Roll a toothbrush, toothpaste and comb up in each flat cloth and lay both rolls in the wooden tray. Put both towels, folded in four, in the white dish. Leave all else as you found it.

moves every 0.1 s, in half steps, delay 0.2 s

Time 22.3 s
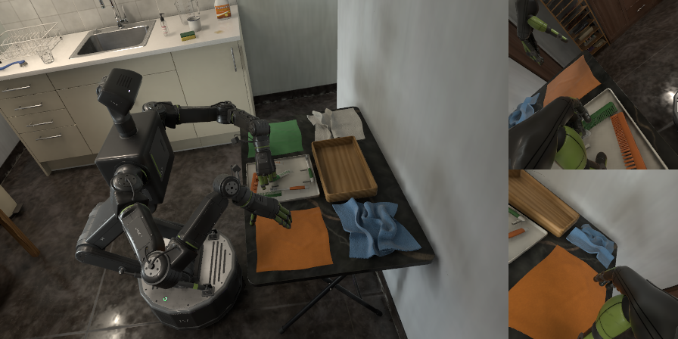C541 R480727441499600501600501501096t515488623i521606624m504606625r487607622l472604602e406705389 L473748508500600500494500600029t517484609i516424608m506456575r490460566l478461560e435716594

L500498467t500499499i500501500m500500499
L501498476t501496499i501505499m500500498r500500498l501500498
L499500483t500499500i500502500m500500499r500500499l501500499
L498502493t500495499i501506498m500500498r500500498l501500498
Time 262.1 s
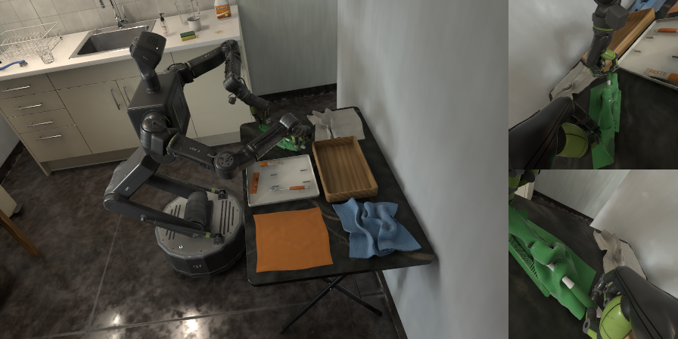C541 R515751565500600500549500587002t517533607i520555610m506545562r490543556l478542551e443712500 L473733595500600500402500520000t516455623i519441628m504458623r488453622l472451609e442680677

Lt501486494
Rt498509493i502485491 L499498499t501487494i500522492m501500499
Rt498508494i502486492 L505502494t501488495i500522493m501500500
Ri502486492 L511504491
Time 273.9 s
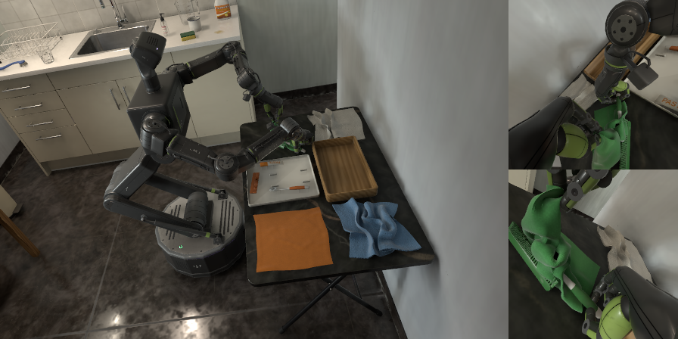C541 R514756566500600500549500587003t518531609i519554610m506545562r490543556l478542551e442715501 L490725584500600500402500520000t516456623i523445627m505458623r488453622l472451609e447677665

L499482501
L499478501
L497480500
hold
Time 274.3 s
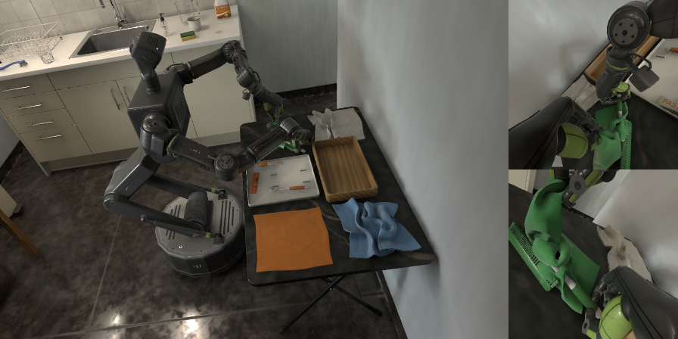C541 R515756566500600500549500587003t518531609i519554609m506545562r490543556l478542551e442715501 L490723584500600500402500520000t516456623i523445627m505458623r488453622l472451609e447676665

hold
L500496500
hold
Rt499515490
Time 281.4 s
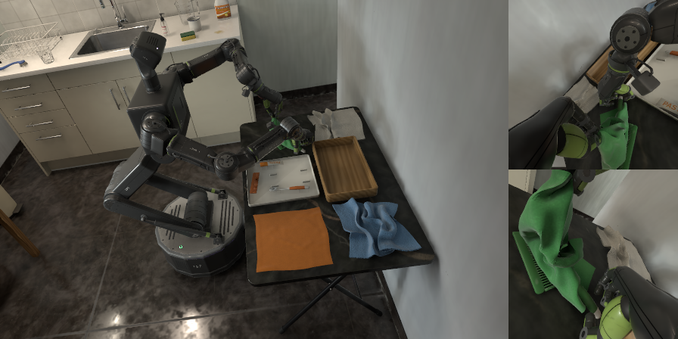C541 R514755565500600500550500587019t517523606i517571608m506543574r490540565l479539559e443713500 L490720584500600500402500520000t515457624i517443627m504458623r488453622l472451609e447674665

hold
R499496501
R500488500
R500478497
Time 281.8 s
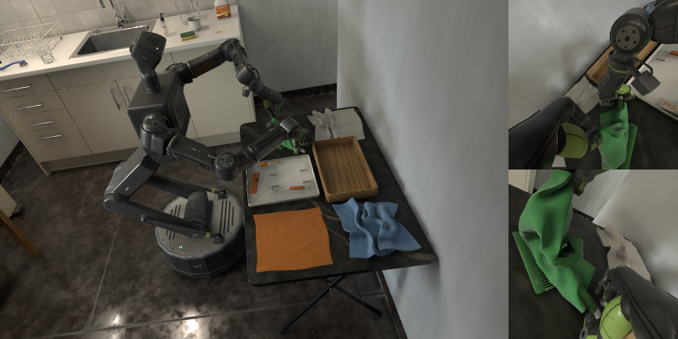C541 R514755565500600500550500587019t517523606i517571608m506543574r490540566l478539560e443713500 L490720584500600500402500520000t515457624i517443627m504458623r488453622l472451609e447674665

R501466493
R504456490
R502450489
R501450484500504500500
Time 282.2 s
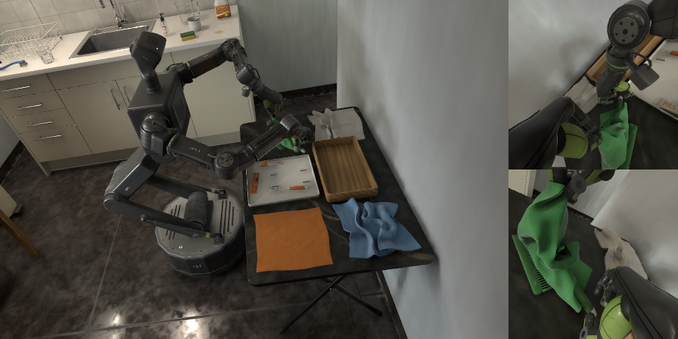C541 R515750564500600500550500587019t517523606i517571608m506543574r490541566l478539560e443710500 L490720584500600500402500520000t515457624i517443627m504458623r488453622l472451609e447674665

R496452475500514500500
R493456463500524500500
R489454448500530500500
R484452435500532500500
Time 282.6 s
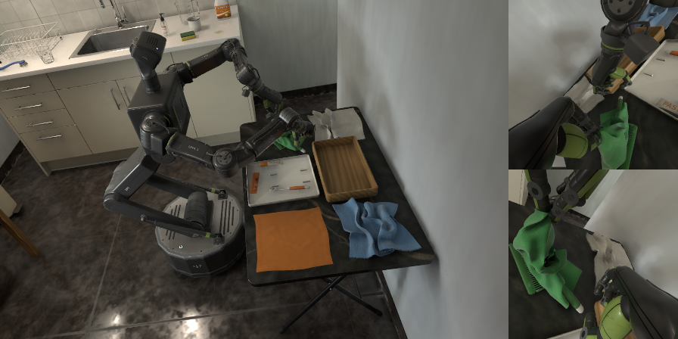C541 R515740560500600500556500583019t517523606i517571608m506543574r490541566l478539560e442706495 L490720584500600500402500520000t515457624i517443627m504458623r488453622l472451609e447674665

R479450423500530500500
R479454426500526500500
R487472455499516501500
hold
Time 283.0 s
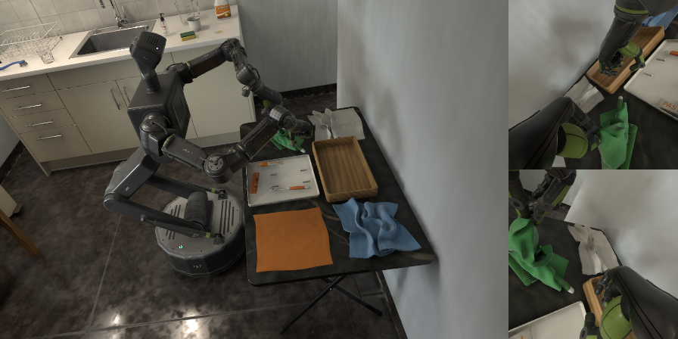C541 R512730544501600500573499568019t517523606i517571608m506543574r490541566l478539560e435703483 L490720584500600500402500520000t515457624i517443627m504458623r488453622l472451609e447674665

hold
R497498503500500500500
hold
hold
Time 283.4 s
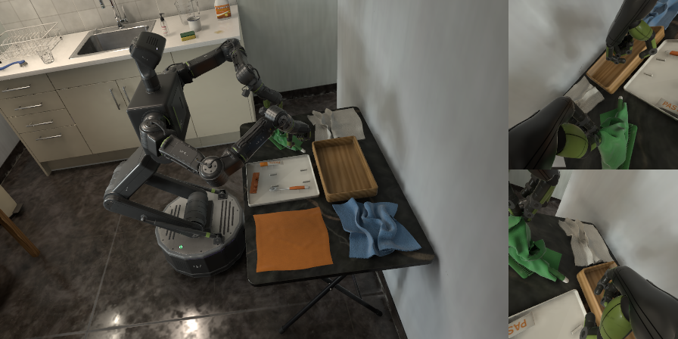C541 R511728541500600500576500565019t517523606i517571608m506543574r490541566l478539560e435702482 L490720584500600500402500520000t515457624i517443627m504458623r488453622l472451609e447674665

R499498501
hold
hold
hold
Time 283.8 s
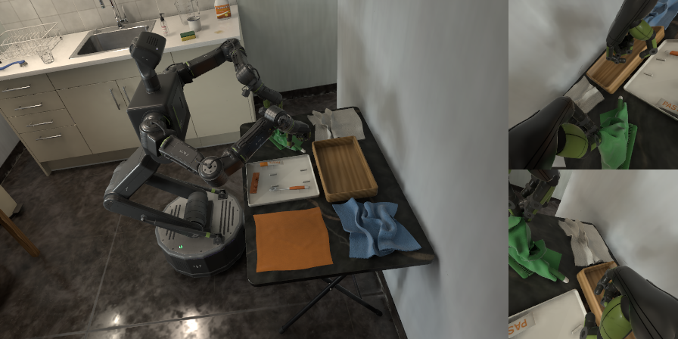C541 R511728541500600500576500564019t517523606i517571608m506543574r490541566l478539560e435702482 L490720584500600500402500520000t515457624i517443627m504458623r488453622l472451609e447674665

L501486501
L504476501
L506470503
L506472503
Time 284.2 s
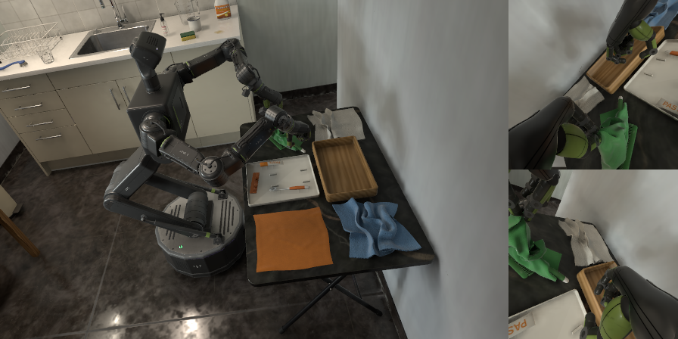C541 R511728541500600500576500565019t517523606i517571608m506543574r490541566l478539560e435702482 L490719584500600500402500520000t515457624i517443627m504458623r488453622l472451609e446673664

L506472503
L504472501
L504470501
L504470501
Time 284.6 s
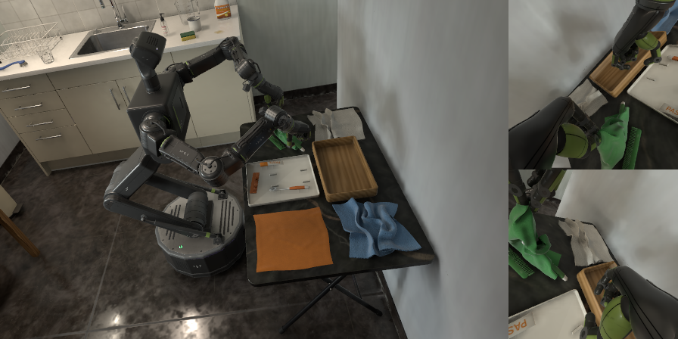C541 R511728541500600500576500565019t517523606i517571608m506543574r490541566l478539560e435702482 L492713584500600500402500520000t515457624i517443627m504458623r488453622l472451609e446670664

L504472504
L504472504
L506472503
L504472501
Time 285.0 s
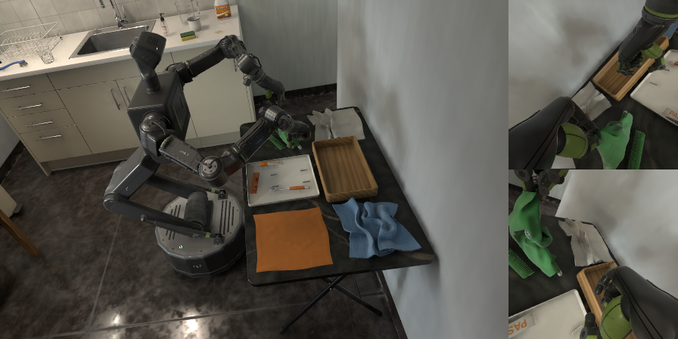C541 R511728541500600500576500565019t517523606i517571608m506543574r490541566l478539560e435702482 L493707585500600500402500520000t515457624i517443627m504458623r488453622l472451609e446668663

L504472501
L506474503
L503484503
L499492501
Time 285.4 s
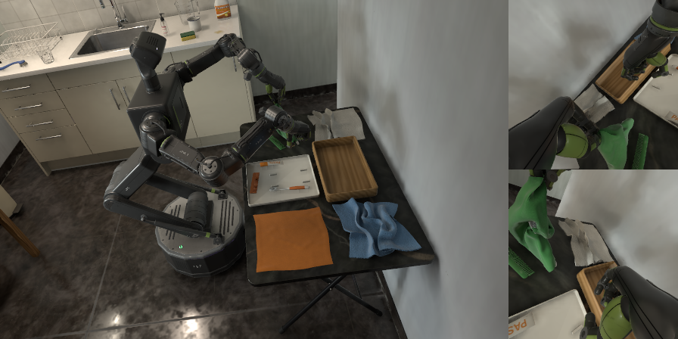C541 R511728541500600500576500565019t517523606i517571608m506543574r490541566l478539560e435702482 L495702585500600500402500521000t515457624i517443627m504458623r488453622l472451609e445666662

hold
hold
hold
hold
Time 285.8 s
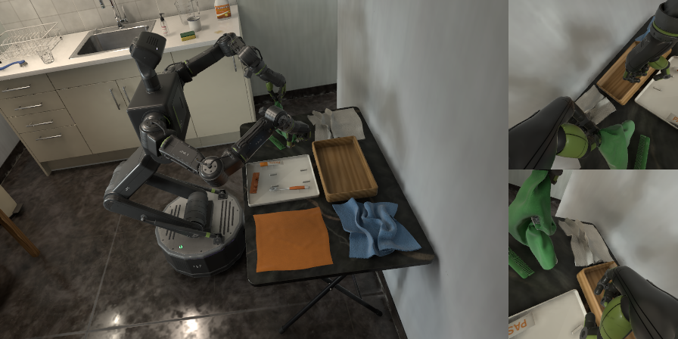C541 R511728541500600500576500565019t517523606i517571608m506543574r490541566l478539560e435702482 L495700584500600500402500521000t515457624i517443627m504458623r488453622l472451609e445666662

hold
hold
hold
hold
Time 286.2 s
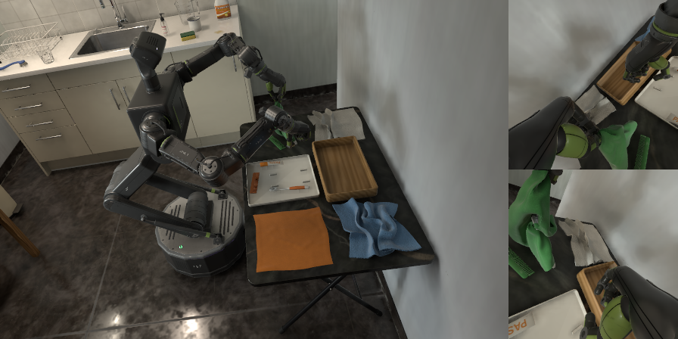C541 R511728541500600500576500565019t517523606i517571608m506543574r490541566l478539560e435702482 L495700584500600500402500521000t515457624i517443627m504458623r488453622l472451609e445666662

hold
hold
hold
hold
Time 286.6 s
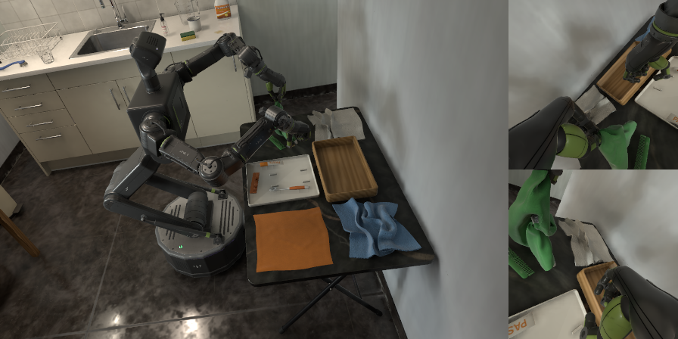C541 R511728541500600500576500565019t517523606i517571608m506543574r490541566l478539560e435702482 L495700584500600500402500521000t515457624i517443627m504458623r488453622l472451609e445666662

hold
L499488507
L500478508
L499474510
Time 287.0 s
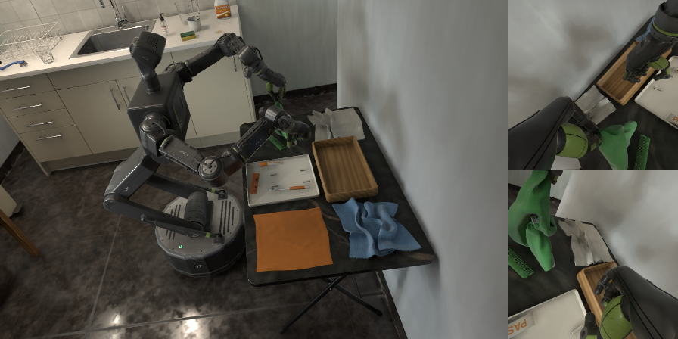C541 R511728541500600500576500565019t517523606i517571608m506543574r490541566l478539560e435702482 L495700585500600500402500521000t515457624i517443627m504458623r488453622l472451609e445665662

L499476510e493484502
Re503492500 L499476510
L500474508
L500474508
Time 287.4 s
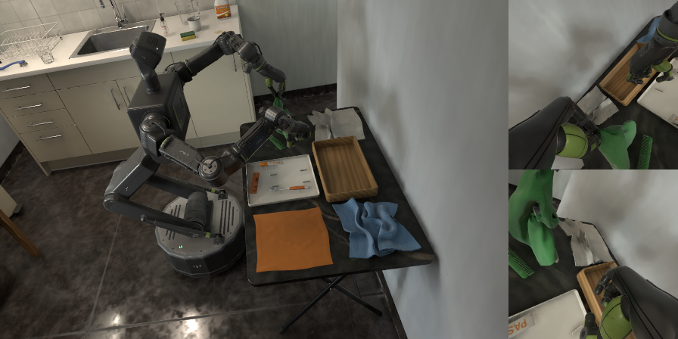C541 R511728541500600500576500565019t517523606i517571608m506543574r490541566l478539560e435702482 L495695587500600500402500520000t515457624i517443627m504458623r488453622l472451609e444662663

L499474510
L500474511
L500476511
L499476510
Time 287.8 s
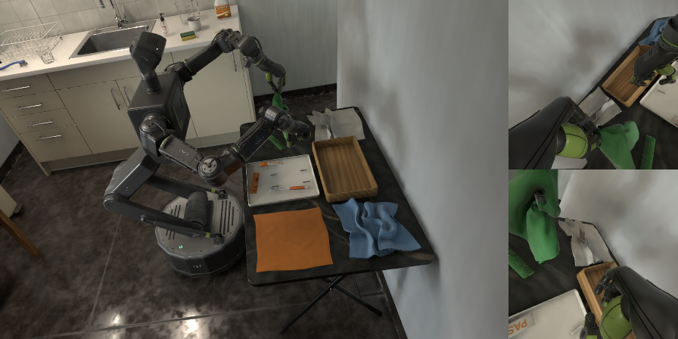C541 R511728541500600500576500565019t517523606i517571608m506543574r490541566l478539560e435701482 L496690588500600500402500521000t515457624i517443627m504458623r488453622l472451609e443660663

L499474507
L500474508
L499478510
L499486507
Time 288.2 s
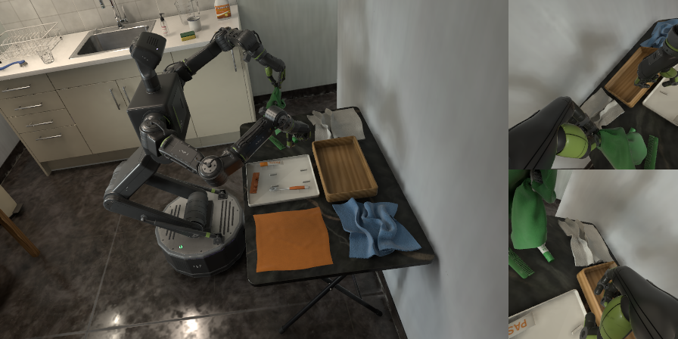C541 R511728541500600500576500565019t517523606i517571608m506543574r490541566l478539560e435701482 L496685590500600500402500521000t515457624i517443627m504458623r488453622l472451609e442659663

hold
hold
hold
hold
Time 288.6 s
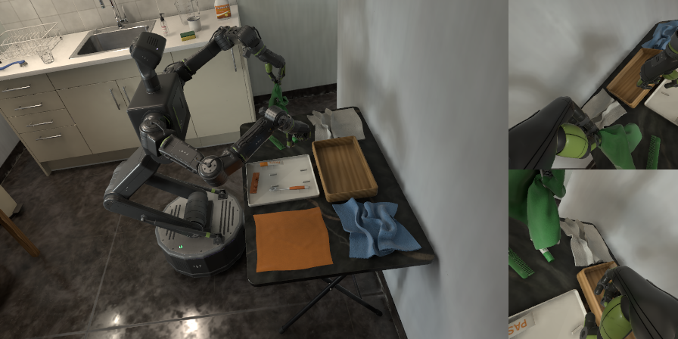C541 R511728541500600500576500565019t517523606i517571608m506543574r490541566l478539560e435701482 L496683591500600500402500521000t515457624i517443627m504458623r488453622l472451609e442658663

hold
hold
hold
hold
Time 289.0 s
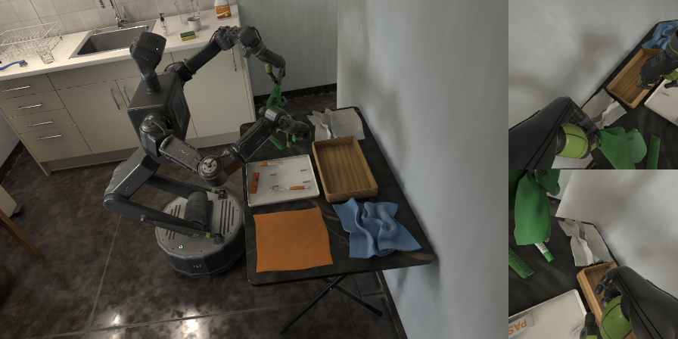C541 R511728541500600500576500565019t517523606i517571608m506543574r490541566l478539560e435701482 L496683591500600500402500521000t515457624i517443627m504458623r488453622l472451609e442658663

hold
hold
hold
hold
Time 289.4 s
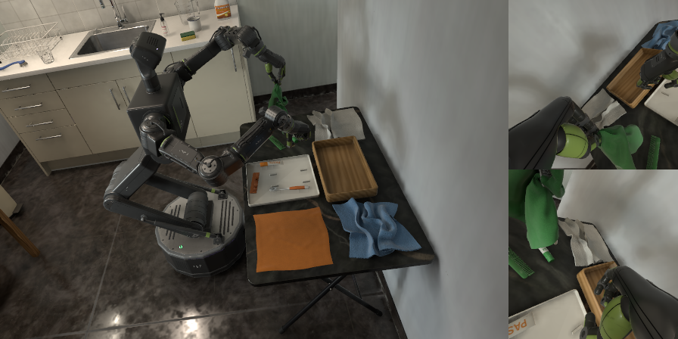C541 R511728541500600500576500565019t517523606i517571608m506543574r490541566l478539560e435701482 L496683591500600500402500521000t515457624i517443627m504458623r488453622l472451609e442658663

hold
hold
hold
hold
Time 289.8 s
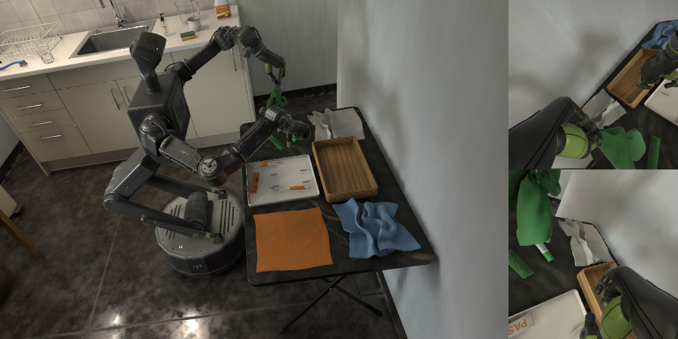C541 R511728541500600500576500565019t517523606i517571608m506543574r490541566l478539560e435701482 L496683591500600500402500521000t515457624i517443627m504458623r488453622l472451609e442658663

hold
hold
hold
hold
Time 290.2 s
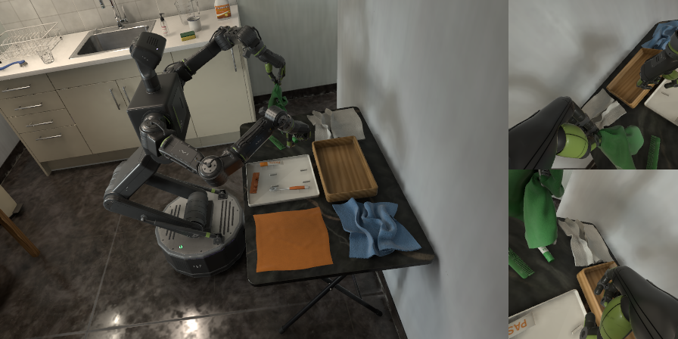C541 R511728541500600500576500565019t517523606i517571608m506543574r490541566l478539560e435701482 L496683591500600500402500521000t515457624i517443627m504458623r488453622l472451609e442658663

hold
hold
hold
hold
